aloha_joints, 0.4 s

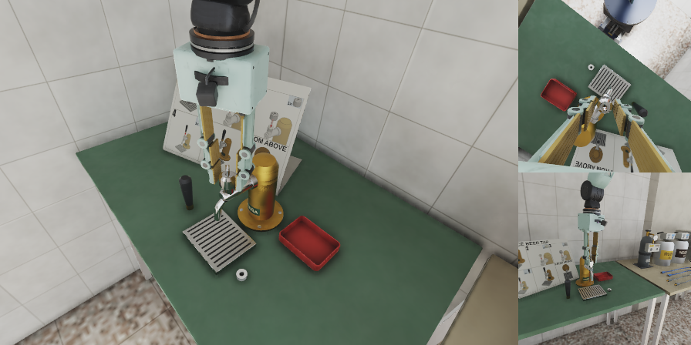R joints -20 42 99 0 39 -8, 781 280 193, 0 0 -100, -48 88 0, 45. Torso joints 161. Camera 537 -63 558, 53 55 -65, 75 -66 4
[-0.357, 0.726, 1.724, 0.000, 0.687, -0.138, 0.25, 0.161]

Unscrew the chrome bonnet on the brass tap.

[-0.359, 0.726, 1.723, -0.005, 0.688, 0.528, 0.25, 0.161]
